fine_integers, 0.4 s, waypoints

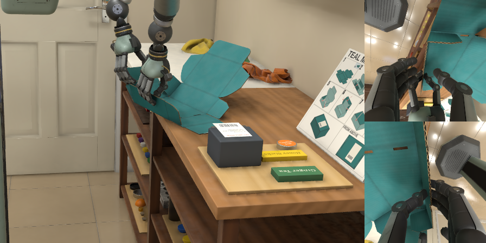R 428 -42 938, -2 22 -98, -94 -35 -6, 0, tips 0 -3 144, 23 11 146, 0 13 145, -23 14 145. L 382 34 988, 26 -21 -94, 90 40 17, 34, tips 0 26 145, 23 -25 146, 0 -25 146, -23 -25 147. Base. Camera 72 -1895 1489, 23 92 -32, 97 -22 5
42832,-4168,93813,-24430,16834,2081,0,0,-264,14395,2303,1054,14587,0,1263,14478,-2303,1417,14546,38153,3443,98756,15603,23245,-348,3361,0,2633,14467,2303,-2543,14638,0,-2498,14631,-2303,-2515,14682,0,0,0

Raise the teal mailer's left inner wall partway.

42816,-4200,93810,-24452,16850,2060,0,0,1479,13432,2303,-216,13975,0,90,13979,-2303,241,14116,38142,3242,98243,15609,23264,-343,3271,0,2506,14472,2303,-2388,14641,0,-2343,14633,-2303,-2308,14685,6,-15,2
